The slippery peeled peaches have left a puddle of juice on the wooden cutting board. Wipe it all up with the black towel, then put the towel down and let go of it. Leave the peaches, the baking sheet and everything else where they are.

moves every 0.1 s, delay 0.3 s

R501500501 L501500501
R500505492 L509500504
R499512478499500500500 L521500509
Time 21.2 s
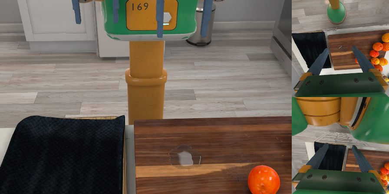C536 R473586446500600501600500505080e424537451 L522577412501600500600499504080e560528443

R498519463 L530500512
R498524454498500500500 L534500513
R498526449497500500500e502515483 L535500513
R497526448496500500500e504512485 L534500513
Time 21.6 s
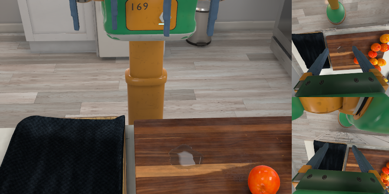C536 R472590438500600501600500505080e424541447 L528577415500600500600500504080e568528446

R496526448495499501500 L534500514
R495527448 L534500514e523507516
R496527447495499500500 L534500514
R496527447495500500500 L534500514
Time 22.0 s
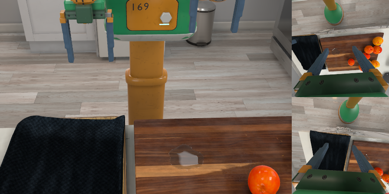C536 R471601416501600500600499505080e425547439 L542577420500600500600500504080e580531452

R496528448495500500500 L534500513
R496531450495500501500 L534499513
R496537458 L532500513
R497545468 L530500513
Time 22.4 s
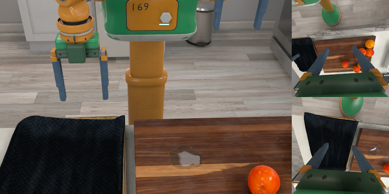C536 R469613395501600497600499506080e431553431 L556577424499600500600501503080e590535459

R498544479e512519490 L521500510
R498537490497499500500
R498524497
R499511500 L499500502
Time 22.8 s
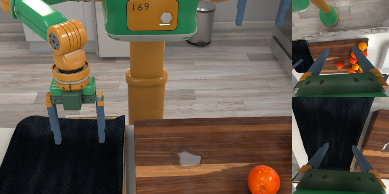C536 R468630381500600496600500506080e438562424 L568577428499600500600501503080e596541464

hold
L500500501
hold
hold
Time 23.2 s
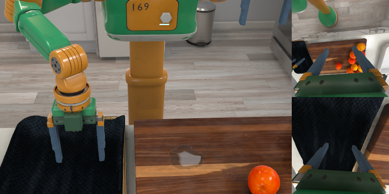C536 R468637380500600494600500507080e438565424 L569577429500600501600500503080e597541464

hold
R499500502 L499499502
hold
hold
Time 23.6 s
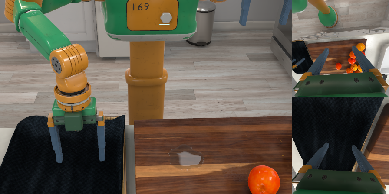C536 R468637380500600493600500507080e438565424 L569577429500600501600500503080e596541464

hold
R499506501
R499513501
R499517501
